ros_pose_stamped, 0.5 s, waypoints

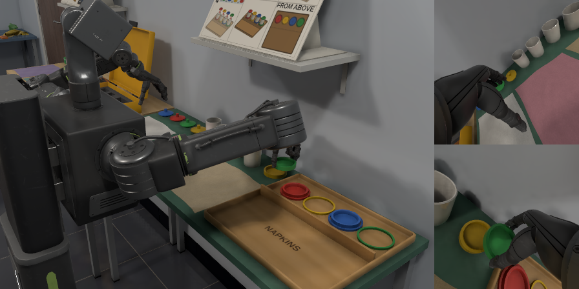R 623 -59 64, 0 0 -100, 100 0 0, 69, tips 13 0 105, 20 83 106, 5 81 105, -9 35 47, -18 35 43. L 416 405 182, 0 0 -100, -100 0 0, 81, tips 13 10 103, 18 -89 104, 3 -90 105, -11 -90 102, -24 -88 86. Base. Camera -224 -891 645, 53 74 -41, 81 -58 0
right_pose: {position: {x: 0.6229, y: -0.0587, z: 0.0640}, orientation: {x: -0.707, y: -0.707, z: -0.001, w: 0.000}}
right_gripper: {position: 0.0695}
right_thumb: {thumb_x: 0.0132, thumb_y: 0.0000, thumb_z: 0.1050}
right_index: {index_x: 0.0198, index_y: 0.0828, index_z: 0.1063}
right_middle: {middle_x: 0.0051, middle_y: 0.0813, middle_z: 0.1053}
right_ring: {ring_x: -0.0087, ring_y: 0.0349, ring_z: 0.0471}
right_little: {little_x: -0.0183, little_y: 0.0348, little_z: 0.0427}
left_pose: {position: {x: 0.4156, y: 0.4048, z: 0.1819}, orientation: {x: 0.707, y: -0.707, z: 0.000, w: 0.001}}
left_gripper: {position: 0.0806}
left_thumb: {thumb_x: 0.0126, thumb_y: 0.0104, thumb_z: 0.1033}
left_index: {index_x: 0.0177, index_y: -0.0891, index_z: 0.1042}
left_middle: {middle_x: 0.0034, middle_y: -0.0896, middle_z: 0.1052}
left_ring: {ring_x: -0.0105, ring_y: -0.0901, ring_z: 0.1021}
left_little: {little_x: -0.0237, little_y: -0.0879, little_z: 0.0857}
base: {forward: 0.0000, left: 0.0000, turn_left: 0.000}

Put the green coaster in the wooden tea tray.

right_pose: {position: {x: 0.6018, y: -0.2685, z: 0.0644}, orientation: {x: -0.707, y: -0.707, z: 0.000, w: 0.001}}
right_gripper: {position: 0.0547}
right_thumb: {thumb_x: 0.0130, thumb_y: 0.0116, thumb_z: 0.1054}
right_index: {index_x: 0.0196, index_y: 0.0794, index_z: 0.1072}
right_middle: {middle_x: 0.0051, middle_y: 0.0729, middle_z: 0.1052}
right_ring: {ring_x: -0.0089, ring_y: 0.0351, ring_z: 0.0469}
right_little: {little_x: -0.0180, little_y: 0.0348, little_z: 0.0426}
left_pose: {position: {x: 0.4154, y: 0.4046, z: 0.1819}, orientation: {x: 0.707, y: -0.707, z: -0.001, w: 0.000}}
